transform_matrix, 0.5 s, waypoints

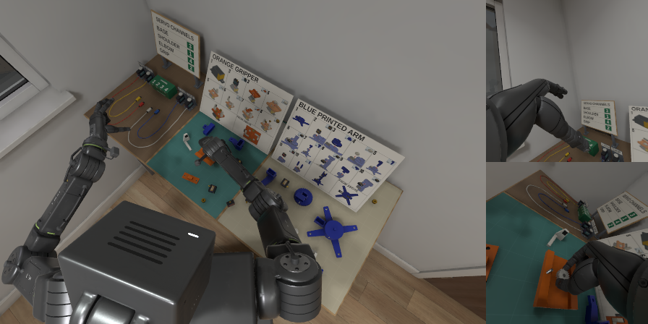R 606 41 69, 2 1 -100, 88 47 2, 9, tips 13 24 104, 13 54 106, 6 37 57, -8 35 50, -18 34 46. L 586 272 387, 75 -39 -54, -66 -36 -66, 81, tips 13 11 103, 20 -89 104, 5 -89 106, -9 -34 55, -18 -33 50. Base. Camera 76 -129 1049, 44 1 -90, -4 -100 -4
right matrix: -0.474 0.880 0.017 0.606 0.880 0.474 0.010 0.041 0.001 0.020 -1.000 0.069; gripper: 0.009; thumb: 0.013 0.024 0.104; index: 0.013 0.054 0.106; middle: 0.006 0.037 0.057; ring: -0.008 0.035 0.050; little: -0.018 0.034 0.046
left matrix: -0.061 -0.662 0.747 0.586 -0.851 -0.357 -0.385 0.272 0.522 -0.659 -0.542 0.387; gripper: 0.081; thumb: 0.013 0.011 0.103; index: 0.020 -0.089 0.104; middle: 0.005 -0.089 0.106; ring: -0.009 -0.034 0.055; little: -0.018 -0.033 0.050
base: 0.000 0.000 0.000

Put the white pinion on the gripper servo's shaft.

right matrix: -0.474 0.880 0.017 0.606 0.880 0.474 0.011 0.040 0.001 0.020 -1.000 0.063; gripper: 0.000; thumb: 0.014 0.031 0.103; index: 0.013 0.049 0.105; little: -0.018 0.034 0.045
left matrix: -0.062 -0.665 0.745 0.585 -0.855 -0.350 -0.384 0.271 0.516 -0.660 -0.546 0.388; thumb: 0.013 0.010 0.104; index: 0.020 -0.090 0.104; middle: 0.005 -0.090 0.106; ring: -0.009 -0.034 0.056; little: -0.018 -0.033 0.049
